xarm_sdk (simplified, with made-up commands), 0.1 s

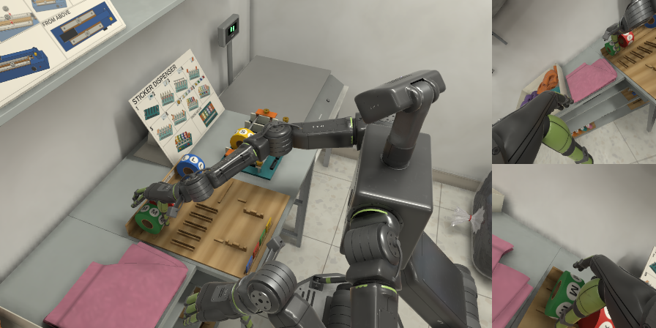R 668 128 861, 34 9 -93, 94 -12 33, 96, tips 15 -12 123, 24 104 125, 6 106 126, -10 40 66, -21 39 60. L 311 440 1019, -1 0 -100, -100 0 1, 96, tips 15 12 123, 21 -106 124, 4 -106 125, -13 -107 122, -28 -104 102. Base. Camera 147 783 1792, 23 -70 -68, -95 -31 0
right.set_servo_cartesian([668.4, 128.3, 860.7, 160.4, -7.0, 85.3])
right.set_gripper_position(850)
right.move_thumb(14.8, -12.3, 122.8)
right.move_index(23.7, 103.8, 125.0)
right.move_middle(6.3, 106.0, 125.7)
right.move_ring(-9.6, 39.7, 66.2)
right.move_little(-21.1, 39.1, 59.8)
left.set_servo_cartesian([311.2, 439.7, 1019.1, 179.4, -0.2, -90.0])
left.set_gripper_position(850)
left.move_thumb(15.1, 12.0, 123.1)
left.move_index(21.1, -105.7, 124.2)
left.move_middle(4.0, -106.2, 125.3)
left.move_ring(-12.6, -106.9, 121.5)
left.move_little(-28.2, -104.4, 102.2)
base.move(0.0, 0.0, 0.0)

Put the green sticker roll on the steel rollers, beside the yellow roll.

right.set_servo_cartesian([668.7, 126.4, 849.3, 160.4, -7.0, 84.8])
right.move_thumb(14.8, -12.5, 123.4)
right.move_index(23.8, 106.2, 124.6)
right.move_middle(6.2, 106.2, 125.7)
right.move_little(-21.0, 39.1, 59.9)
left.set_servo_cartesian([311.2, 439.8, 1019.1, 179.4, -0.2, -90.0])
base.move(0.2, -0.1, 0.0)
